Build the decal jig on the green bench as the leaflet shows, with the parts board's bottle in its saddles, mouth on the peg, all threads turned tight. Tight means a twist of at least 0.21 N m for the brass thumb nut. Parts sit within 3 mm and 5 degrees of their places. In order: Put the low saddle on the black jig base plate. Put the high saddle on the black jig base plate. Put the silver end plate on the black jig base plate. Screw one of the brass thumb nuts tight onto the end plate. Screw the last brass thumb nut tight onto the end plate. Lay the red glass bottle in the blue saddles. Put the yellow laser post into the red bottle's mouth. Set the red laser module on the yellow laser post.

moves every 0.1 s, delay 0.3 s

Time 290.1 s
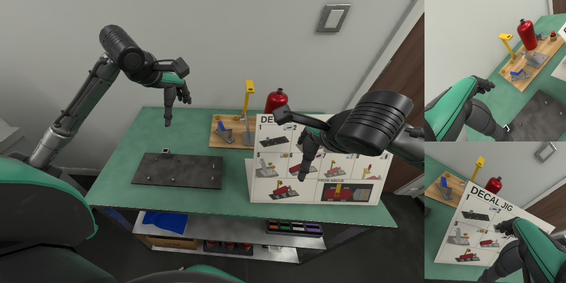C546 R552585320500600501537499593096t515488623i521606624m504606625r487607622l472604602e609560247 L471574357500600501463501407096t515512623i521394624m504394625r488393622l472396602e402575298 E522543

hold
L500497500
L500492500
L500485500
L500479500e502489511
L500479500e498484510
L500483500e496484508
L500490499e497489504
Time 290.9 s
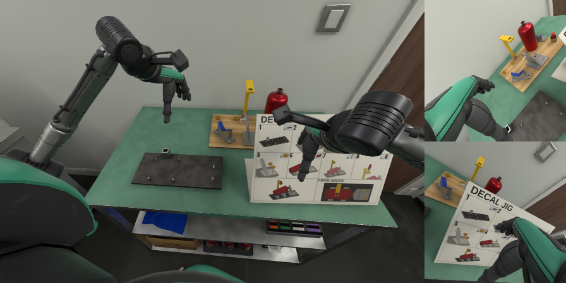C546 R552585320500600501537499593096t515488623i521606624m504606625r487607622l472604602e609560247 L471569357500600501463501407096t515512623i521394624m504394625r488393622l472396602e403572301 E522543

L500495499
hold
L500500500
hold
B501496494
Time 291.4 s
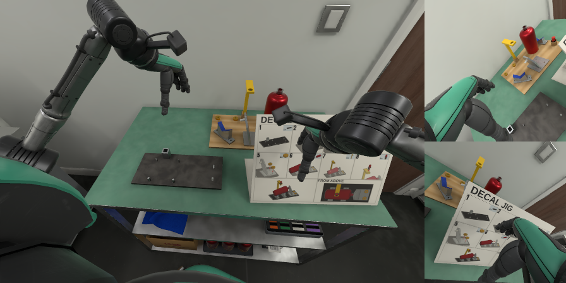C546 R552585320500600501537499593096t515488623i521606624m504606625r487607622l472604602e609560247 L471564356500600501463501407096t515512623i521394624m504394625r488393622l472396602e402568303 E522543

B505486480
B508474461
B511465447
B512461442
B511464447
B508473459
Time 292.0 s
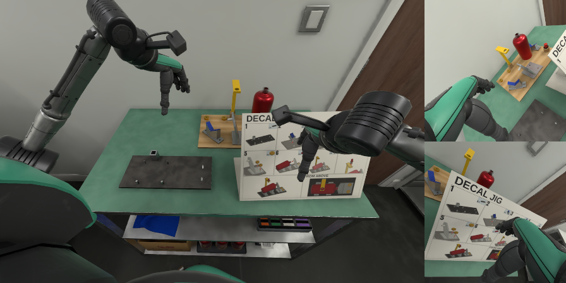C546 R552585320500600501537499593096t515488623i521606624m504606625r487607622l472604602e611560246 L472565356501600501463501407096t515512623i521394624m504394625r488393622l472396602e403568303 E522543

B504486477
B505491484
B509485475
B516474458
B520467446
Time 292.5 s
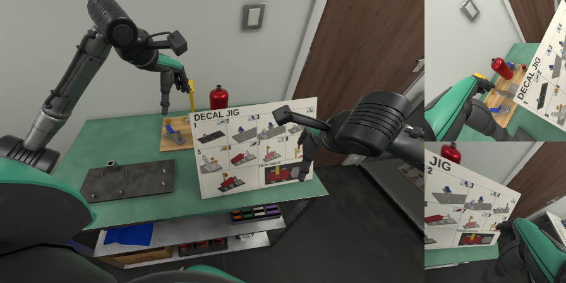C546 R552585320500600501537499593096t515488623i521606624m504606625r487607622l472604602e609560247 L471564357500600501463501407096t515512623i521394624m504394625r487393622l472396602e402568304 E522543

B521465443
B518469450
B512479466
B506490482
B507492483
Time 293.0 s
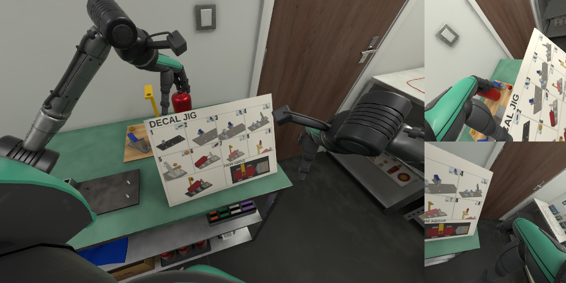C547 R551586320499600500537500593096t515488623i521606624m504606625r487607622l472604602e607560246 L471565356499600500463500407096t515512623i521394624m504394625r488393622l472396602e399568302 E522543

B514485469
B523476453
B527470444
B527470444
B522476453
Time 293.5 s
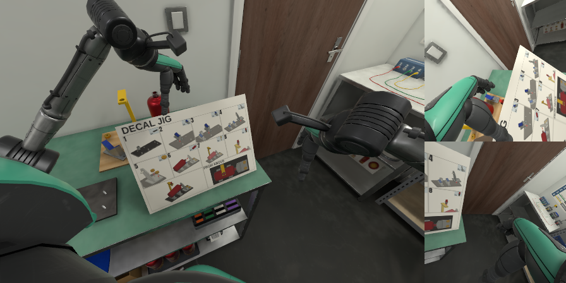C546 R553584320501600501537499593096t515488623i521606624m504606625r487607622l472604602e612560247 L472565357501600501463502407096t515512623i521394624m504394625r487393622l472396602e405568304 E522543

B514486470
B507493484
B509493483
L497500500 B518488469
B527481454
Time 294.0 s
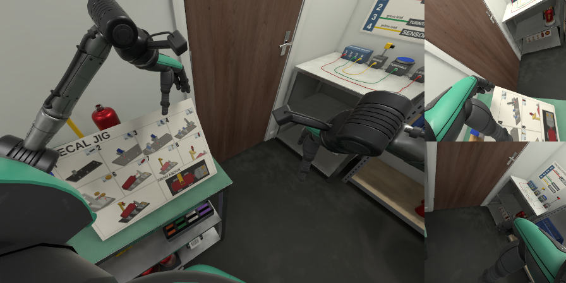C546 R552585320499600501537500593096t515488623i521606624m504606625r487607622l472604602e609560246 L471564356500600501463501407096t515512623i521394624m504394625r488393622l472396602e401568303 E522543

B531477446
B530477446
B525481455
B516488471
hold
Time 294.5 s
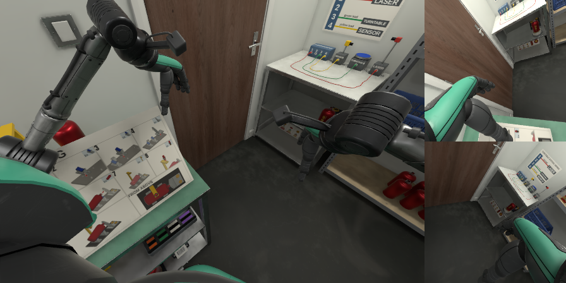C547 R552586319499600500537500593096t515488623i521606624m504606625r487607622l472604602e608560245 L471565356500600500463500407096t515512623i521394624m504394625r488393622l472396602e400568302 E522543

hold
hold
hold
hold
hold
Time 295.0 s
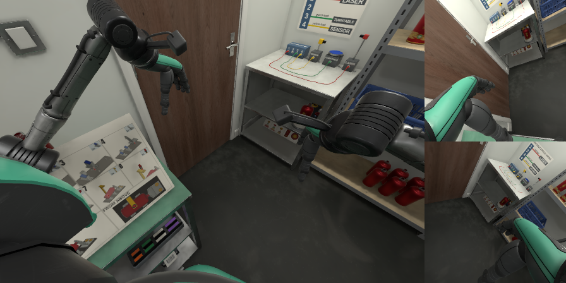C546 R552585320500600501537499593096t515488623i521606624m504606625r487607622l472604602e610560247 L471564357500600501463501407096t515512623i521394624m504394625r488393622l472396602e402568304 E522543

hold
hold
hold
hold
hold
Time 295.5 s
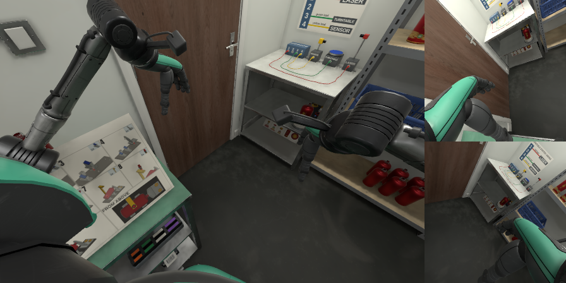C546 R552585320500600501537499593096t515488623i521606624m504606625r487607622l472604602e609560247 L471564357500600501463501407096t515512623i521394624m504394625r488393622l472396602e402568303 E522543

E513498
E538494
E573489
E606484
E632480
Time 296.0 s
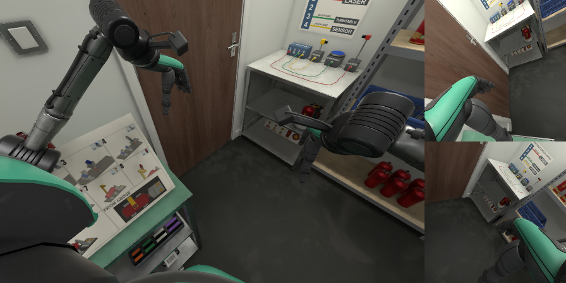C546 R556585317500600501541499591096t515488623i521606624m504606625r487607622l472604602e610560242 L476565357500600501459501409096t515512623i521394624m504394625r488393622l472396602e405568307 E524543

E644478
E643478
E626480
E597485
E560491
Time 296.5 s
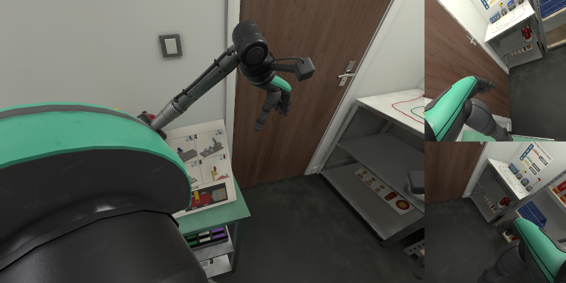C539 R594587265500600501587499549096t515488623i521606624m504606625r487607622l472604602e593562173 L554567345501600500413501451096t515512623i521394624m504394625r488393622l472396602e466570347 E560537

hold
hold
hold
hold
hold
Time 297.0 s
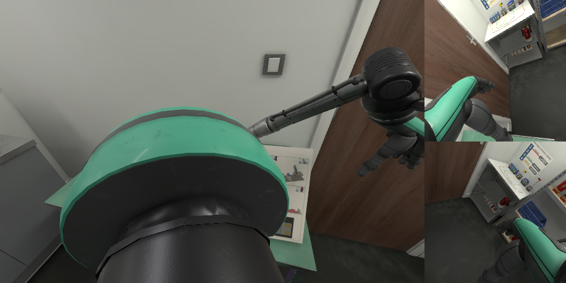C535 R600588231501600500599499517096t515488623i521606624m504606625r487607622l472604602e567563143 L588568319501600500401501483096t515512623i521394624m504394625r488393622l472396602e506571350 E580534

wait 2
Lr500502500
Li501500500m501500500r500520501l501508504
Li502500500r501551487l503537506
Li502500500m502500500r502561457l507561486
Lr502540448l506552460
Ll504524456
Lr501501488l501504475
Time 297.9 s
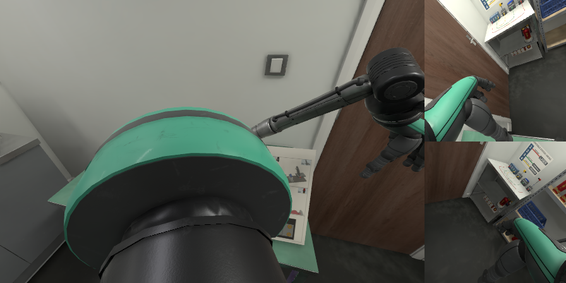C535 R600588230501600500599499517096t515488623i521606624m504606625r487607622l472604602e567563143 L589568318501600500401501483096t515512623i523395624m505394625r489447605l475437606e507571350 E580534

Lr500500498
L500499500t500498501i500506501m500503500r500500497l500499495
L499493503501498500500t500495501i500507501m500505500e500490505
L498486506502495501500t500496501m500505500e500480509
L496474512504490501500t500496501i501500500m500501500r500500499e504469511
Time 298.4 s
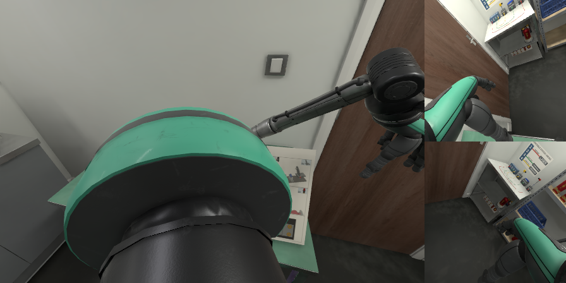C535 R600588230501600500599499517096t515488623i521606624m504606625r487607622l472604602e567563143 L589568318501600500401501483096t515512623i523396625m506395625r490460569l479462562e507571350 E580534

L495465516505487501500t500493501i500503500m500502500r500500499e508463510
L494460520506485502500t500498500i501500500m500502500e508460510
L493460524506484503500t500496501i500502501m500503501e508460507
L491465530506484503500t500502500i500498500m500501500e499463507
L489473534506484503500e491468507
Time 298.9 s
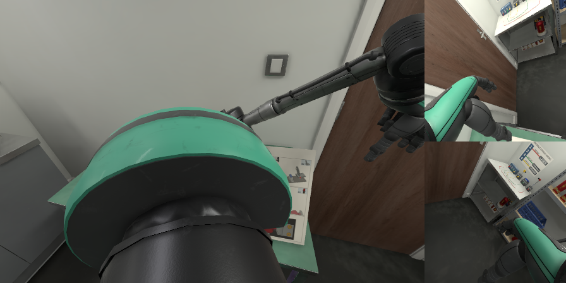C535 R600589230501600500599499517096t515488623i521606624m504606625r487607622l472604602e567563143 L587555325498600507406501466087t515503625i524403625m506400625r490460566l479461559e509556355 E580534

L486487539505485503500e481476507
L484501542505485504500
L484516542504487504500
L485526540504488504500
L485533537503490504500
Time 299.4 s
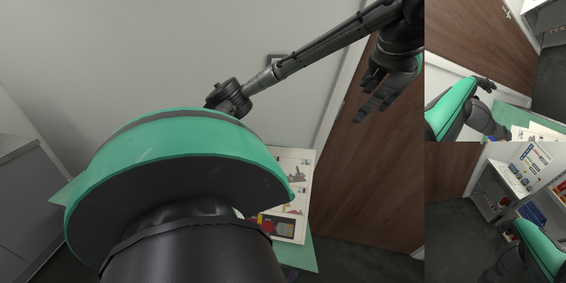C535 R600588230501600501599499517096t515488623i521606624m504606625r487607622l472604602e567563143 L580544343489598515419500442089t515505625i524401625m506401625r490460566l479461559e504542358 E580534

L485536535503491503500
L485538534503492503500
L486539533503492503500
L486540532502493503500
L486540531502493502500
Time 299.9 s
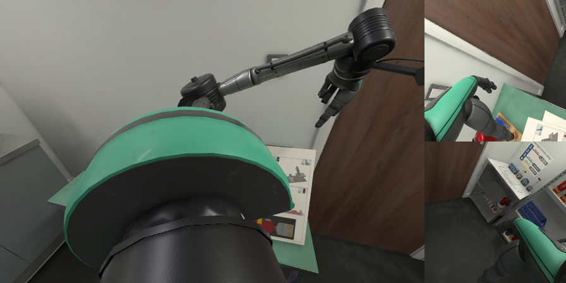C535 R600588230500600501599499517096t515488623i521606624m504606625r487607622l472604602e567563143 L573561363480596517431498428089t515505625i524401625m506401625r490460566l479461559e487539360 E580534

L485539531502493502500
L485539531502493502500
L484538532502492502500
L484537533503492502500
L483536533503492502500
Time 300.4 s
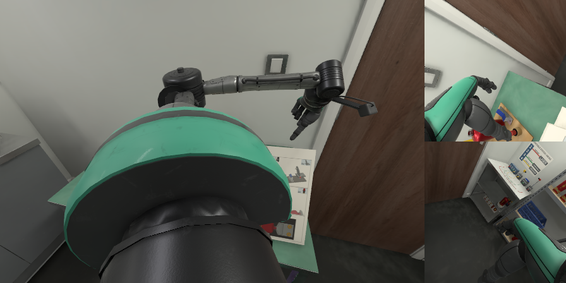C535 R600588230500600501599499517096t515488623i521606624m504606625r487607622l472604602e567563143 L565581379473595517440497420089t515505625i524401625m506401625r490460566l479461559e478534359 E580534

L483535533503492502500
L481534534502492502500
L480534535502491502500
L479533536503490502500
L479532536503490503500
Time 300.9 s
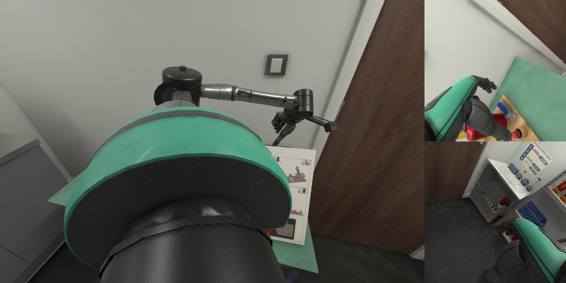C535 R600588230501600501599499517096t515488623i521606624m504606625r487607622l472604602e567563143 L556600396467593516453498412089t515505625i524401625m506401625r490460566l479461559e477534359 E580534

L478531534503490503500
L478530531503491503500
L477530527502491502500
L478528524502492502500
L483523518502494502500
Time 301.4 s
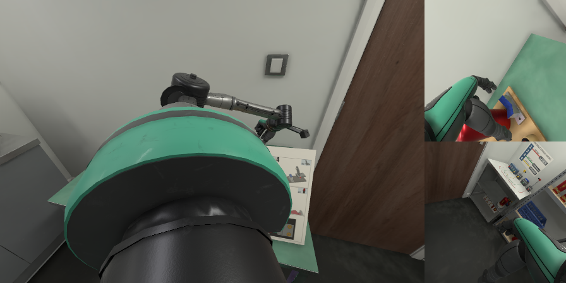C535 R600588230501600501599499517096t515488623i521606624m504606625r487607622l472604602e567563143 L545616414459590513469500405089t515505625i524401625m506401625r490460566l479461559e481540359 E580534

L489515511501496502500
L494507505
L498503501500499500500
hold
hold
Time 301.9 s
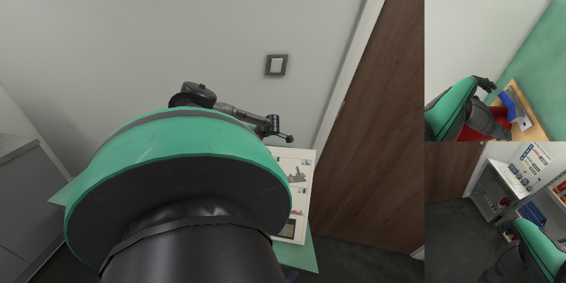C535 R600588230501600500599499517096t515488623i521606624m504606625r487607622l472604602e567563143 L537626422455589510478500402089t515505625i524401625m506401625r490460566l479461559e484545359 E580534

hold
R500503500e499511503 L500498500
R500507500e497524506 Le498501500
R500513500e497534508 Le497504501
R500515500e498536509 Le496506500
R500519500e498539509 Le495508500
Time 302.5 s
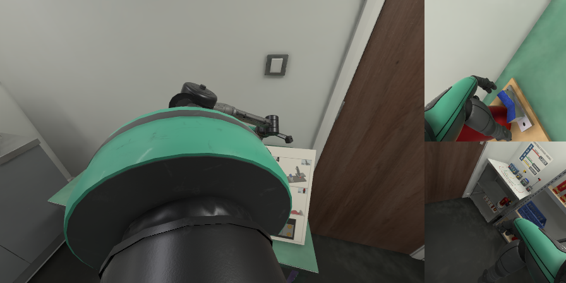C535 R599589230500600500599499517096t515488623i521606624m504606625r487607622l472604602e566567144 L537626422456589510479501402089t515505625i524401625m506401625r490460566l479461559e484544360 E580534

R500518501e499539510 Le495507500
R500518500e498537510 Le496507500
R499516500e498535510 L500500500e497507500
R499512500e497530510 L501499500e497506500
R499508500e497524510 Le498505500
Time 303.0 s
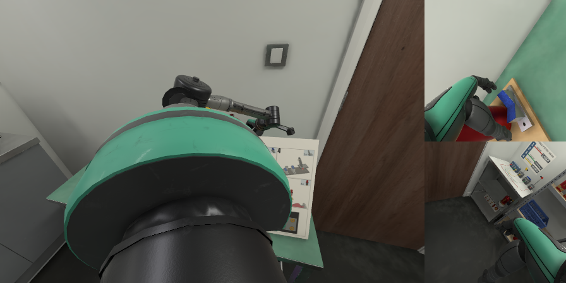C535 R597588230500600501599500517096t515488623i521606624m504606625r487607622l472604602e562577148 L534617421456589510479501402089t515505625i524401625m506401625r490460566l479461559e479539359 E580534

Re496517509
R500500500
hold
hold
hold
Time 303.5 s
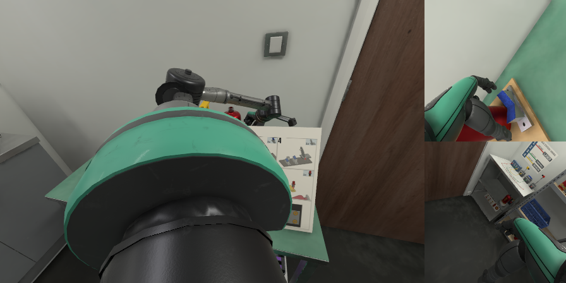C536 R594587229500600501599499517096t515488623i521606624m504606625r487607622l472604602e558582152 L532611421456589510479501402089t515505625i524401625m506401625r490460566l479461559e476535359 E580534

L499503502500501500500
L499506504
L498513505500501500500
L499519504500501500500
L500519502
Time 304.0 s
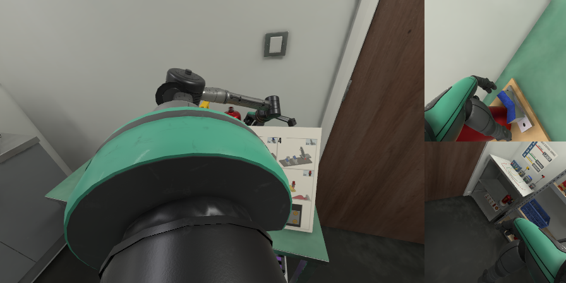C536 R594587229501600501599499517096t515488623i521606624m504606625r487607622l472604602e559582152 L532612422456589511478501402089t515505625i524401625m506401625r490460566l479461559e476536359 E580534

L500514500
L500507499
hold
hold
L500502500t500499500i500503500m500503500
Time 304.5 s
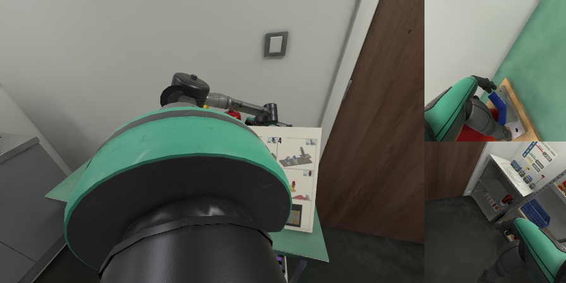C536 R594587229500600500599499517096t515488623i521606624m504606625r487607622l472604602e559582152 L531620423456589511477501403089t515505625i524401625m506401625r490460566l479461559e478539359 E580534

L500503500t500497500i500505500m500505500
L500503500m500505500
L499502500t500497499i500504500m500505500
L499500500t500497499i500505500m500505500
Lt500497500m500505500
Lt500494500i500504500m500505500
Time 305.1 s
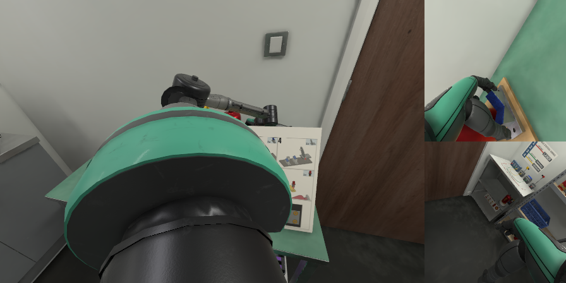C536 R594587229500600500599499517096t515488623i521606624m504606625r487607622l472604602e559582152 L532621423456589511477501403081t515502625i524406625m506406625r490460566l479461559e478539359 E580534

L500500500i500505500m500505500
Lt500495500m500505500
Lt500499500i500499500m500501500
Lt500487500i500505500m500505499r500499499l500500499
Lt501474499i499511500m500511499r500500497l501500497
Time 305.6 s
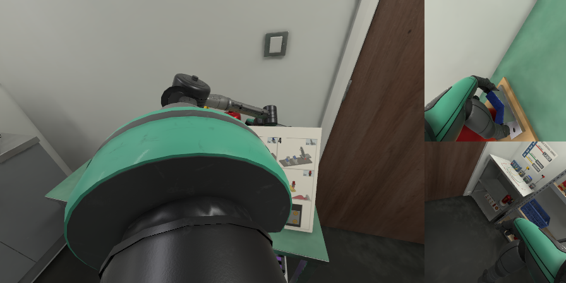C536 R594587229500600500599499517096t515488623i521606624m504606625r487607622l472604602e559582152 L531621423456589511477501403070t515497624i524412625m506413625r490460566l478461559e478539359 E580534

Lt502465496i499516499m500516497
L500499500r500500497l501499497
L500496500t502466495i499517499m500517497r500500497
L500492500r500500497l500500498
L500488500r500500497l500500498
L500487500
L500490500r500499497l500499498
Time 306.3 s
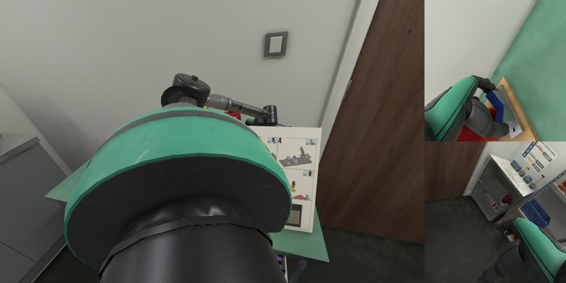C536 R594587229500600500599499517096t515488623i521606624m504606625r487607622l472604602e558582152 L531620423456589511477501403066t516494625i524413625m506413625r490460561l479460555e478538359 E580534

hold
hold
Lt501467495r500499499l500499498
L500498499500501500500
L501492499
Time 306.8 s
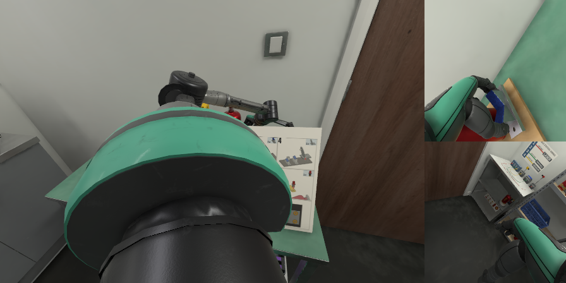C536 R594587229500600500599499517096t515488623i521606624m504606625r487607622l472604602e559582152 L531616423456589511477501403066t516494625i524413625m506413625r490459557l478459552e477537359 E580534

L501483498500503500500r499499499
L502470497500506500500
L503458494499509500500
L504451491499511500500
L506450488500513500500
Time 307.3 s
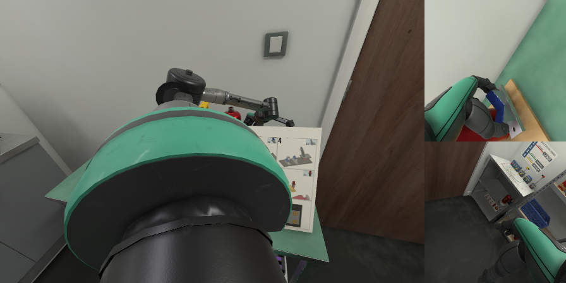C536 R594587229500600500599499517096t515488623i521606624m504606625r487607622l472604602e558582152 L532610422456589513473501404066t516494625i524413625m506413625r490458556l478458551e474534358 E580534

L508451486500515499500
L510453483499516500500
L511456481499517500500
L512459479499517500500
L512462478500517500500
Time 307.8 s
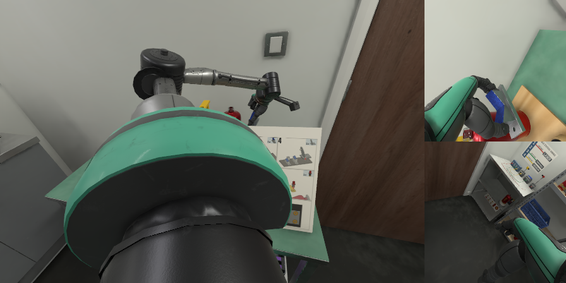C536 R594587229500600500599499517096t515488623i521606624m504606625r487607622l472604602e559582152 L535586417461589523451500413066t516494625i524413625m506413625r490458556l478458551e465521354 E580534

L513465477500518500500
L514468476499518499500
L514471476499518499500
L514474476499517500500
L514476476499518500500
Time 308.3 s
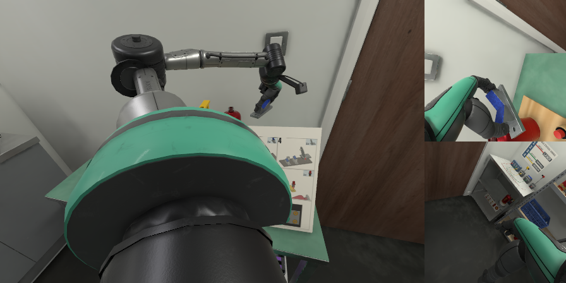C536 R594587229500600500599499517096t515488623i521606624m504606625r487607622l472604602e559582152 L542567406470589534426500433066t516494625i524413625m506413625r490458556l478458551e457515349 E580534

L513478476499518500500
L513479476500518500500
L513482477500517500500
L513484477499517499500
L513486478499518499500
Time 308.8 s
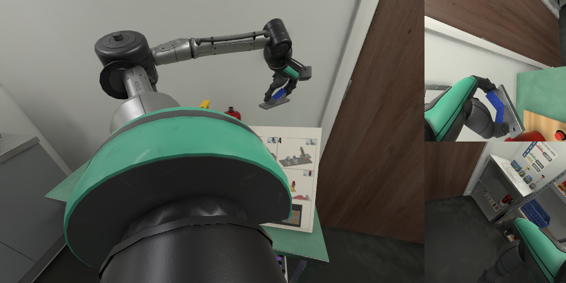C536 R594587229500600500599499517096t515488623i521606624m504606625r487607622l472604602e559582152 L549555394481589541409500459066t516494625i524413625m506413625r490458556l478458551e453514347 E580534

L513487478499518500500
L513489478499518500500
L512490479499518500500
L511492480500518500500
L510494481500518500500
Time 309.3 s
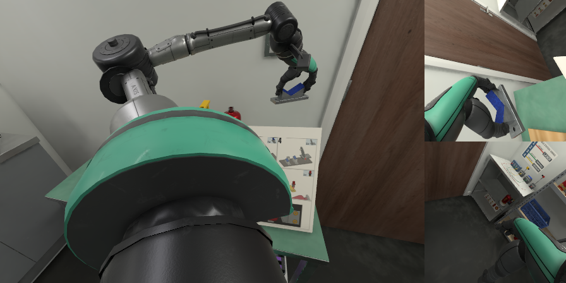C536 R594587229500600500599499517096t515488623i521606624m504606625r487607622l472604602e559582152 L557549382495589544401500489066t516494625i524413625m506413625r490458556l478458551e453517347 E580534

L510495482499518500500
L510496483499518500500
L509498484499518500500
L508500486500518500500
L507501487500517500500
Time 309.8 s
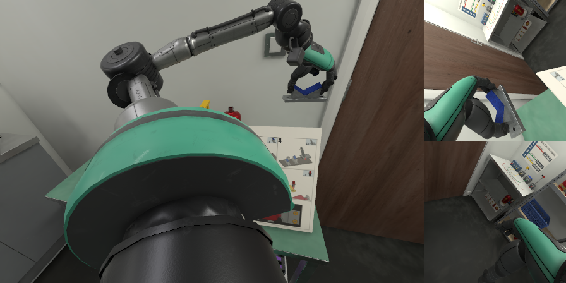C536 R594587229500600500599499517096t515488623i521606624m504606625r487607622l472604602e559582152 L563546373509590543402500521066t516494625i524413625m506413625r490458556l478458551e454520349 E580534

L506502488499516500500
L505501491499513500500
L503501494500509500500
hold
hold
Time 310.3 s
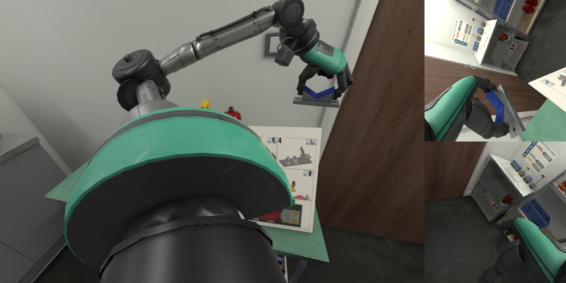C536 R594587229500600500599499517096t515488623i521606624m504606625r487607622l472604602e559582152 L567547366521590539412500548066t516494625i524413625m506413625r490458556l478458551e457524352 E580534

L500499499
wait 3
B498501502
B493504507
B485509514
L496498501500501499500 B476513522
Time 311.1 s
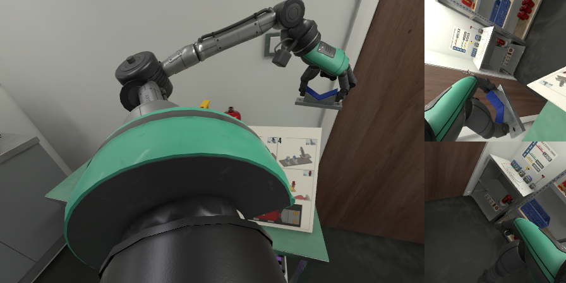C536 R594587229500600500599499517096t515488623i521606624m504606625r487607622l472604602e558582152 L567547366522590538414500551066t516494625i524413625m506413625r490458556l478458551e457525352 E580534

B468517530
B461521536
B456524540
B453525543
B452525545
